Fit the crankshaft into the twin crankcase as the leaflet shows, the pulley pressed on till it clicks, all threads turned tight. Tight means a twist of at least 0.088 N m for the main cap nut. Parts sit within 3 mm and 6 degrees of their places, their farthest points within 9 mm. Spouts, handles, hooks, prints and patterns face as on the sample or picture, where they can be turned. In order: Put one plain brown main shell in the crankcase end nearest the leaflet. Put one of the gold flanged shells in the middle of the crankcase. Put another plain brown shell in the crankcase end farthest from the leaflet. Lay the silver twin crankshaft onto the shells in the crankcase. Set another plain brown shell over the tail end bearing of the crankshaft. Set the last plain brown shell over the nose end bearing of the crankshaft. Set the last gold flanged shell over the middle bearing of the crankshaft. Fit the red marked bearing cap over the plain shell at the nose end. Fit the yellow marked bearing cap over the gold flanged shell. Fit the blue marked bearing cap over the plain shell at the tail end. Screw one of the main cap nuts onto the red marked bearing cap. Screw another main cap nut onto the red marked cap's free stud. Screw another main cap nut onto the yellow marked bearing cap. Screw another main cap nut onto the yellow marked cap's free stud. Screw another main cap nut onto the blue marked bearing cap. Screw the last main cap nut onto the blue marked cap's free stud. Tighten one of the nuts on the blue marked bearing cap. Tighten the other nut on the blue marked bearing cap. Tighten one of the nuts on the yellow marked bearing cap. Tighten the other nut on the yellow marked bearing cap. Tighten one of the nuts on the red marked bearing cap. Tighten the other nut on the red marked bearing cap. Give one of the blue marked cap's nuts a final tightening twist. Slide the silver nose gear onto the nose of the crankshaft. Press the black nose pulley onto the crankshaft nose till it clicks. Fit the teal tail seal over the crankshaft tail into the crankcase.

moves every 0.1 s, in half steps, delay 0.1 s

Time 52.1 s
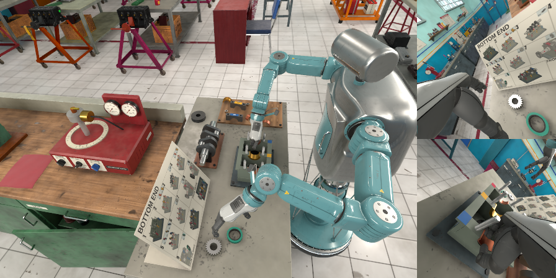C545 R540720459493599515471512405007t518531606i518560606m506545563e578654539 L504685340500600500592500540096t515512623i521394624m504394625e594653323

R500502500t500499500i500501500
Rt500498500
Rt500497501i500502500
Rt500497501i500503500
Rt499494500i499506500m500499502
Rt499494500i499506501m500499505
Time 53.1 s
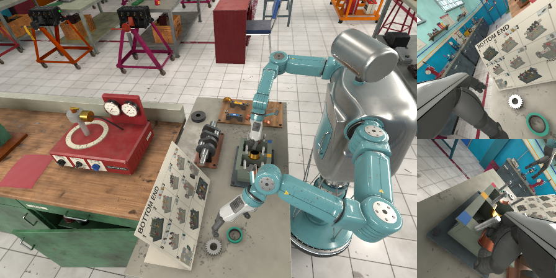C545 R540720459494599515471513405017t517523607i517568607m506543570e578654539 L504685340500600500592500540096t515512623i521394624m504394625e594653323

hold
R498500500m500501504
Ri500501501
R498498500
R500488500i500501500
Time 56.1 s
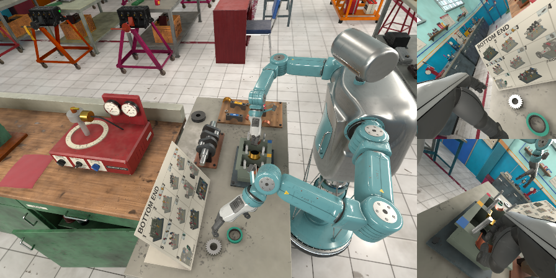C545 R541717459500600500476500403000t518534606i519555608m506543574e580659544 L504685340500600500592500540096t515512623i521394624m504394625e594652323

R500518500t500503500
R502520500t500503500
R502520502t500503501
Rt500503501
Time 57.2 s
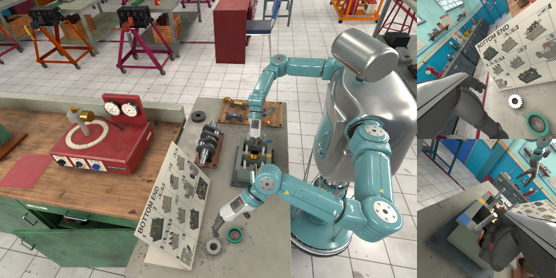C545 R541719458499600499476499403000t517540606i520551606m506543574e580660544 L504685340500600500592500540096t515512623i521394624m504394625e594652323

R502472500500502500500t502513491i502488492
R500452500500506500500t502513492i502488492m500500497
R500440500500508500500m500500497
R498434500500510500500m500500497e502454506
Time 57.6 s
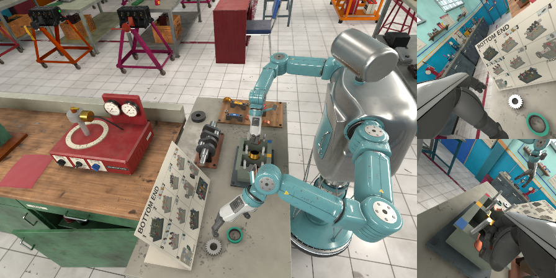C545 R541714459500600500474500403000t517541606i520551607m506543571e580657545 L504685340500600500592500540096t515512623i521394624m504394625e594652323

R498432502500512500500m500500497
R498434502500514500500i502488492m500500497
R500444500500510500500m500500497
R498458500500508500500t502509495i502491495m500500497
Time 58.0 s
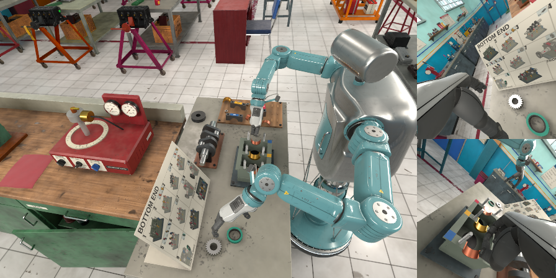C545 R541699459499600500466499406000t517541606i520551607m506543568e581648546 L504685340500600500592500540096t515512623i521394624m504394625e594653323

R498478500t501504497i501496497m500500497
R500492500t501500499i501500500m500500497
Rm500501498
Rm500501501
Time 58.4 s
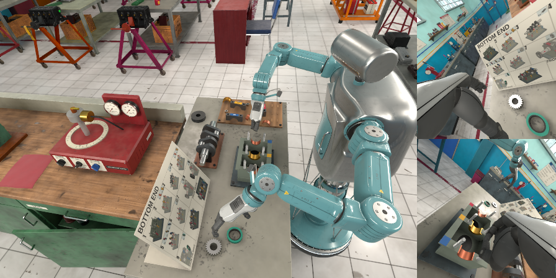C545 R541694459499600499462499407000t517540606i520551607m506543564e581645546 L504685340500600500592500540096t515512623i521394624m504394625e594653323

Rm500501503
Rm500500504
hold
hold
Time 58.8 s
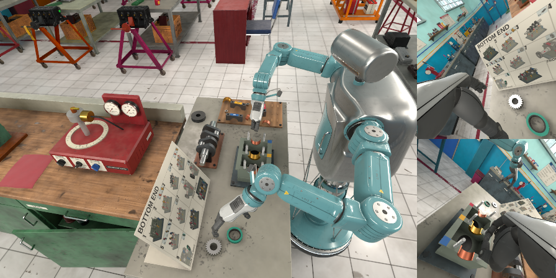C545 R541693459499600500462499407000t518539606i520551607m506544566e581645546 L504685340500600500592500540096t515512623i521394624m504394625e594653323

Rt500500501i499501502m500500502
Rt500491510i498512512m499498512
Rt498475518i499533519m498508536
Rt497457517i502548515m499535553
Rt498460508i504541504m500557544
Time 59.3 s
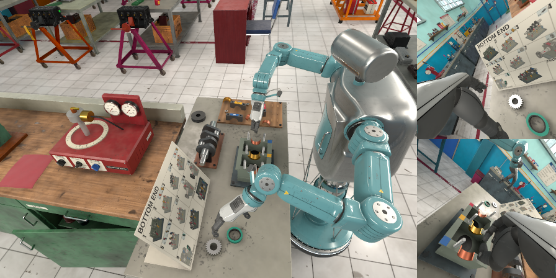C545 R541694459499600500462499407007t517531615i518564620m506542581e581645546 L504685340500600500592500540096t515512623i521394624m504394625e594653323

Rt500474500i505523497
Rt500486497i503508497
Rt500493499m501515500
hold
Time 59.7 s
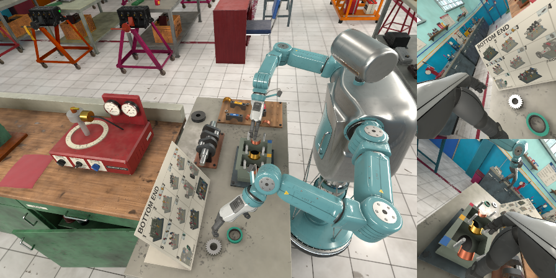C545 R541694459499600500462499407093t516491624i523601626m506597625e581645546 L504685340500600500592500540096t515512623i521394624m504394625e594653323

Ri501504499
hold
Rm500501500
hold
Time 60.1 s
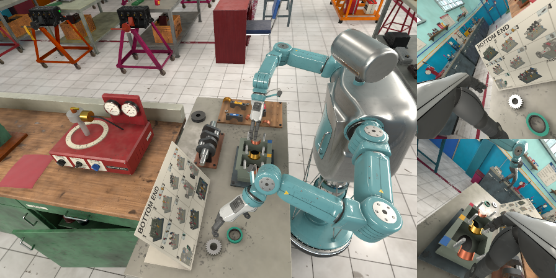C545 R541694459499600500462499407096t516488623i524604625m506606626e581645546 L504685340500600500592500540096t515512623i521394624m504394625e594653323

Li501500500m501500500
Li502500500m502500500
hold
Li502500500
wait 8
R487494511500510500500t500506502i500498501m500499500 L493510521500504500500t500499500i500504501m500502500
R472486524500522500500t500513502i500493501m500493500 L487520547500508500500t500493501i500510501m500507500
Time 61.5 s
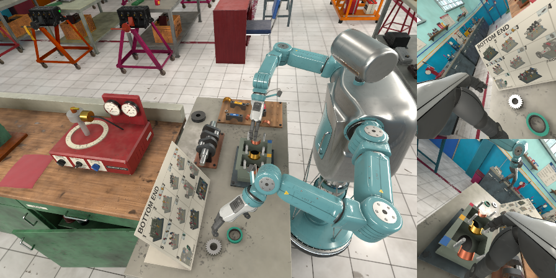C545 R541694459499600500462499407096t516488623i524605625m506606626e581645546 L504685340500600500592500540096t515512623i524395624m506394625e594653323

R451482542500538498500t500517502i500488501m500488500e511476511 L478524580500514500500t500488501i500514501m500512500
R432484555500552500500t500513500i500488500m500489500e511472509 L471520604500520500500t500485501i500512500m500512500
R419490566500564500500t499509500i500490500m500489500e511476509 L466508619500522500500t500487500i500511500m500512500
R411502575500570500500t499509500i500490500m500488500e504484502 L467496623500522500500t500488500i500511500m500512500
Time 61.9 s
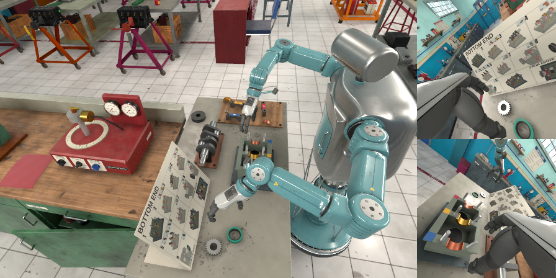C545 R531690467500600500440500420076t516504625i524593626m506596626e583641548 L500689355500600500595500531079t515501624i524409626m506405625e586653327

R407512577500572500500t500506500i500490500m500488500e497490492 L465482623500522500500t500487500i500511500m500512500
R409518577502572502500i500497500m500495500 L467476621500522500500t500487500i500511500m500512500
R409526575502572502500t500502500i500496500m500496500 L466472619500522500500i500505500m500510500
R409536575500572500500t500505499m500497499 L466472619500522500500t500497500i500504500m500505500
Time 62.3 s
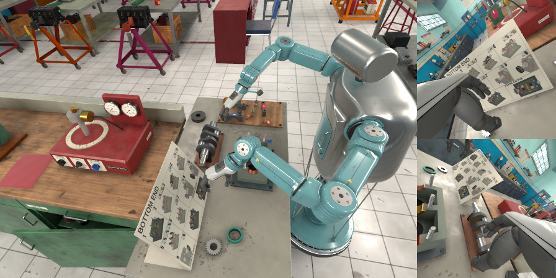C545 R512692483500600500408500461057t515511625i524583626m506583626e583639547 L493687381500600500599500515051t515486624i524422626m506419625e571652337

R415546568500566500500t500500499i500498500m500498500 L465474621500522500500t500502500i500501500m501500500e439484577
R426552559502558502500t500504499i500498499m500497499e474526450 L465478623500522500500t500494499i500506499m500504499e446480582
R449550542502542502500t500499500i500500499m501500500 L467488623502522502500t500499500i500501500m500502500e450486586
R470542524502524502500 L469502621502522502500t500493499i500504499m500504499
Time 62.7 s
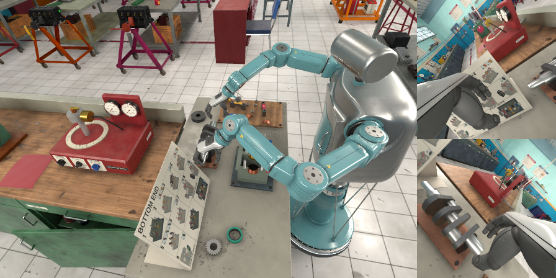C545 R494701498501600499400501509052t515514624i524580626m506581625e578644538 L485681407501600499600499499042t515482624i524426625m506424625e558649354

R487528511502510502500i500501500m500501500 L470532610500520500500t500501500i500498500m500499500
R494510502500504502500 L471560598500518500500
L479588572500514502500
L489602545500508502500
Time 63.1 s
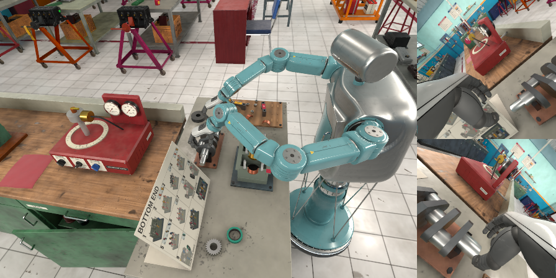C545 R490707501500600500402500521052t515514624i524581625m506581625e576647534 L479687431501600500599499484038t515479624i524427625m506426625e550651373

L493590521e499540514
L497564508502502502500e500524504
L500532502
hold
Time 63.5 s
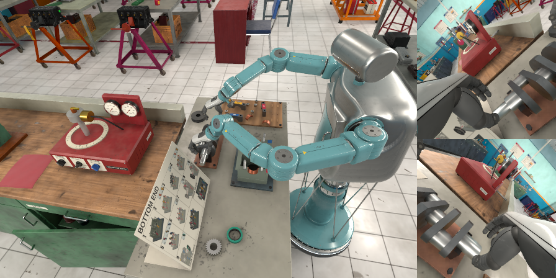C545 R490707501500600500402500521052t515514624i524581625m506581625e576647534 L477705438500600500598500480040t515480624i524426625m506425625e549659377

L500500498500500500500
hold
L500498500
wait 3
R502516500 L498518500
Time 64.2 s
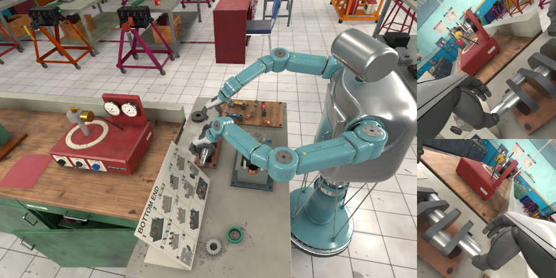C545 R490707501500600500402500521052t515514624i524581625m506581625e576647534 L477707438500600500598500480040t515480624i524426625m506425625e549660377

R502534500500500498500 L498534500
R500544502 L500544500
R500542500 L500542502
R502542500 L500542502
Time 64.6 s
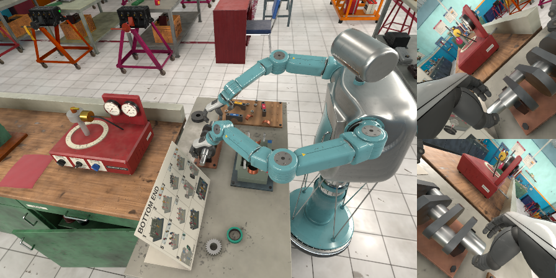C545 R490713501501600500402501521052t515514624i524581625m506581625e576650534 L477712438500600500598500480040t515480624i524426625m506425625e549663377

R500542500 L500542500
R500540500 L500540498
R500534500t500503500i500497500m500498500 L500534500t500498500i500502500m500502500
R500520500t500505500i500495500m500495500 L500520500t500496500i500504500m500504500
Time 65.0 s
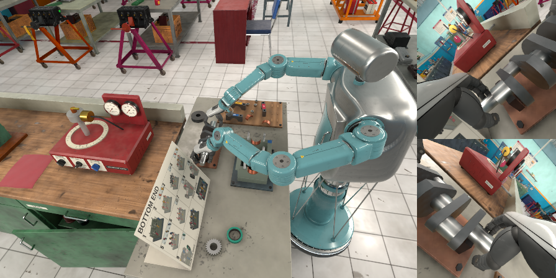C545 R490721501501600500402501521052t515514624i524581625m506581625e575655533 L477721438500600500598500480040t515480624i524426625m506425625e550667378

R500508500 L500508500i500504500
Rt500504500i500495500m500496500 L500502498t500497500i500504500m500504500
Rt500504500i500496500m500496500 Lt500497500i500504500m500504500
Ri500496500m500496500 L500500500i500504500m500504500
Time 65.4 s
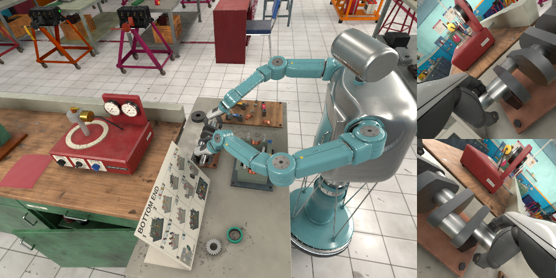C545 R490724501501600500402501521043t515518624i524576625m506576625e575657532 L477724438500600500598500480032t515476624i524430625m506429625e550669378

Rt500503500i500496500m500496500 Lt500497500i500504500m500504500
Rt500504500i500496500m500496500 Lt500497500i500504500m500504500
Ri500496500m500496500 Lt500497500i500504500m500504500
Rt500504500i500496500m500496500 Lt500497500i500504500m500504500
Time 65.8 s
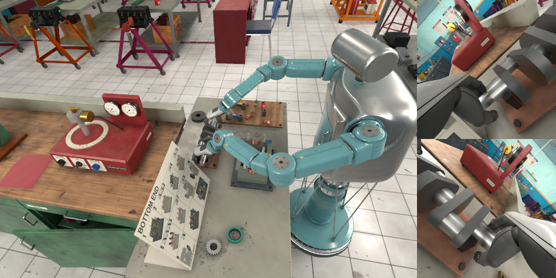C545 R490724501501600500402501521034t515522624i524571625m506571625e575657532 L477724438500600500598500480024t516473624i524435625m506434625e550669378

Rt500504500i500496500m500496500 Lt500497500i500504500m500504500
Rt500504500i500501500m500496500 Lt499497500i500504500m500504500
Rt500504500m500496500 Lt499496500i500505500m500504500
Rt499504500m500496500 Li500499500m500504500
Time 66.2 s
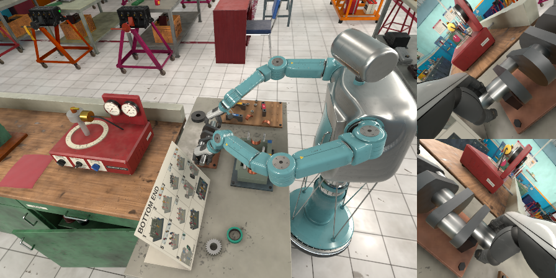C545 R490724501501600500402501521026t516526624i524568625m506567625e575657532 L477724438500600500598500480016t516470624i524439625m506439625e550669378

Rt499504500m500501500 Lt500496500m500504500
Rt500504500m500501500 Lt500496500m500504500
Rt500504500 Lt500496500m500504500
Rt500504500 Lt500496500m500504500
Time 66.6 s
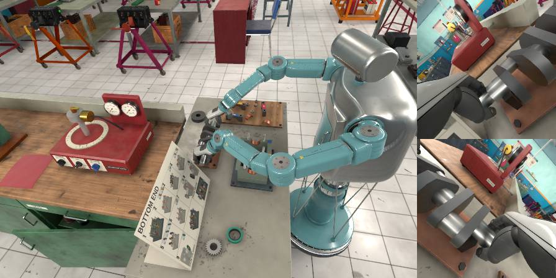C545 R490724501501600500402501521022t515531624i524570625m506566625e575657532 L477724438500600500598500480010t515466624i524438625m506444625e550669379

Rt500500499 Lt500496500m500499500
Rt501513496i499493499m500493498 Lt500499500m500501500
Rt503527488i498486496m499486494 Lt501487495i499507498m500507496
Rt505536482i498481494m499482491 Lt503474488i498514495m499515492
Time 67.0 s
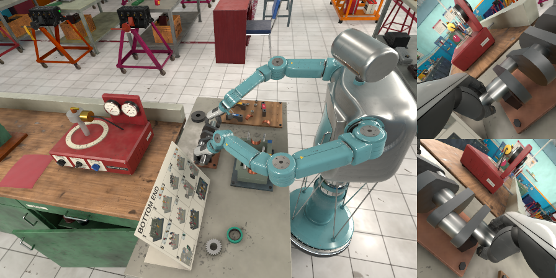C545 R490724501501600500402501521019t515533624i524569625m506565625e575657532 L477724438500600500598500480007t515463624i524438625m506444626e550669378

Rt504533483i498484495m499484492 Lt505465480i497519492m498518489
Lt504468482
Rt504530485i498485496m500488494 Lt504470483i497515494m498514492
Rm500489495 L498492502t504471484i497514495
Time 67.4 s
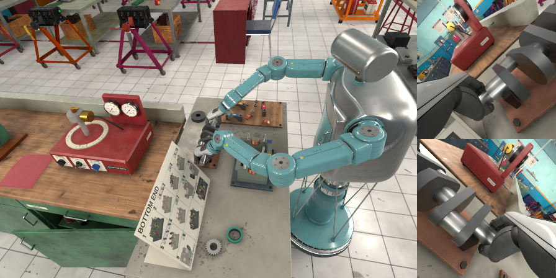C545 R491725501501600500402501521008t515539622i523565624m506559623e575658532 L477725438500600500598500480000t516457622i524443623m507450623e550669378

hold
hold
R496480500e498480496 L498482502
R496468500e500476500 L498470502
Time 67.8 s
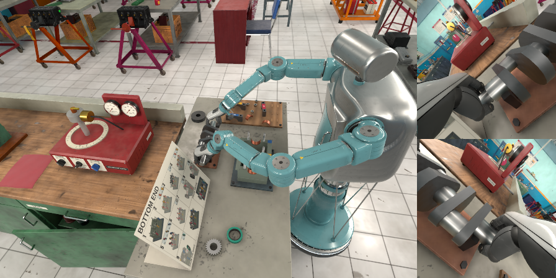C545 R491725501501600500402501521008t515539622i523565624m506559623e575657533 L477725438500600500598500480000t515458622i524443624m505450623e550669378

R496456500 L498458502
R498442500 L500444502
R502422500 L504424502
R508410497 L508414499e497458488
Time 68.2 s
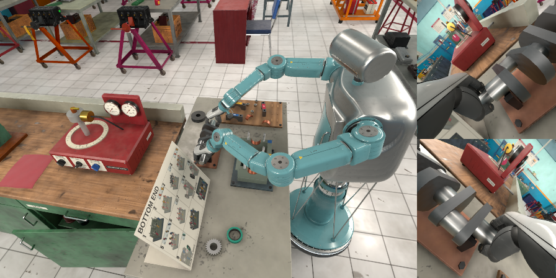C545 R490722501502600500402502521009t516539622i523566624m506560624e575654533 L477721438501600500598499480000t515458622i524442624m505450623e550667378

R510394495 L512398497e497456488
R513396491 L518402493e501460484
R527408482 L527412482e506464470
R540426467 L538428469e511470455
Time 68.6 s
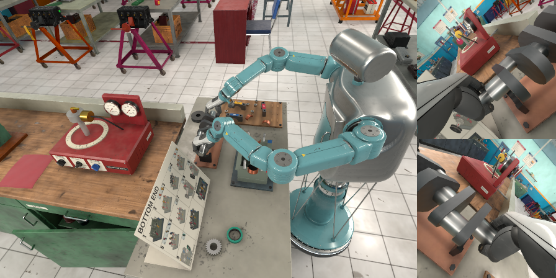C545 R492705500501600500402501521009t516539622i523566624m506560624e577645536 L478705437500600500598500480000t515458622i524442624m505450623e549659375

R549442452 L549442452e521478434
R558454440 L560456442e529484426
R565464435 L567470435500502500500e536490421
R567468433 L567472435e541492423
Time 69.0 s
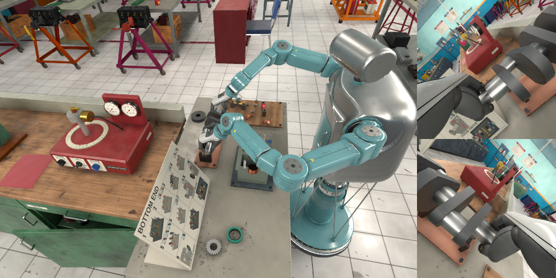C545 R501696491501600500402501521009t515539622i523566624m506560624e579638537 L487695428500600500598500480000t515458622i524442624m505450623e553655363

R565472435 L568474437e543492429
R566474437 L568476439e547492432
R570474445 L568478447500500500500e550492436
R573476455 L573480457e546494447
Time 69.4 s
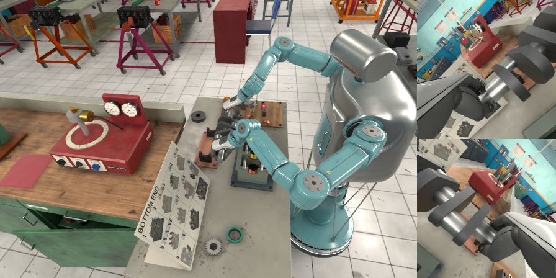C545 R514693478501600500402501521009t515539622i523566624m506560624e579633534 L501693414500600500598500479000t516458622i524442624m505450623e563655347

R572480469 L574482469e543496455
R573484477 L573484479e541494459
R573484483 L573486483e536494469
R573486485 L573488485e536494471
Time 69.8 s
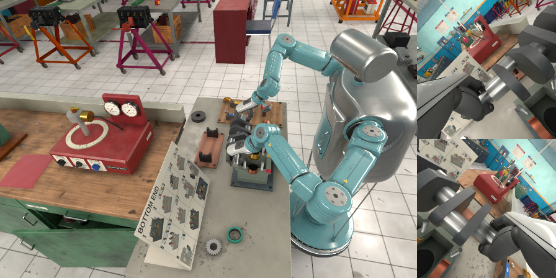C545 R529692470501600500402501521009t515539622i523566624m506560624e580629532 L516691406501600500598499479000t516458622i524442624m505450623e573654336

R565492487 L565494489e534498471
R553500490 L555502490e530500476
R534512494502500502500 L534514496500500502500e519504487
R516518497502500504500 L516520499500500504500e512506493
